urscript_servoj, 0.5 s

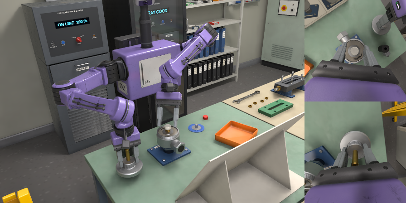R joints 96 66 87 89 55 113 -1, 534 -393 62, 0 0 -100, -22 -98 0, 47. L joints 124 -9 66 75 99 54 21, 519 -206 139, 37 -38 -85, -71 -70 0, 52. Torso joints 675. Camera 1247 -691 666, -78 45 -44, 53 85 -7
servoj([1.6785, 1.1463, 1.5182, 1.5524, 0.9672, 1.9789, -0.0225]) # right
rq_move(127) # right
servoj([2.1616, -0.1521, 1.1448, 1.3175, 1.7235, 0.9427, 0.3620]) # left
rq_move(115) # left
set_torso([0.675])

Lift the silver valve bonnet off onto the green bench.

servoj([1.6270, 1.1506, 1.5190, 1.5659, 0.9742, 1.9101, 0.1000]) # right
rq_move(154) # right
servoj([2.1614, -0.1511, 1.1439, 1.3206, 1.7212, 0.9398, 0.3659]) # left
